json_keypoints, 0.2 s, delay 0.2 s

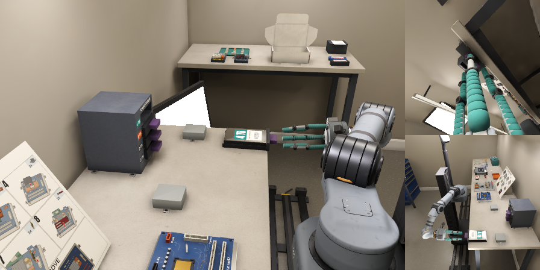R 125 -597 26, 99 -1 -11, -11 -1 -99, 48. Base. Camera 269 511 592, 13 -88 -45, -99 -14 -1
{"arm": {"points": [5.4, -595.2, 39.7, 128.5, -596.6, 60.5, 120.9, -597.4, -7.6]}, "base": [0.0, 0.0, 0.000]}

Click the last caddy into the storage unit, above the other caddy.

{"arm": {"points": [25.8, -593.2, 13.9, 146.2, -596.7, 46.6, 145.3, -597.0, -21.9]}}
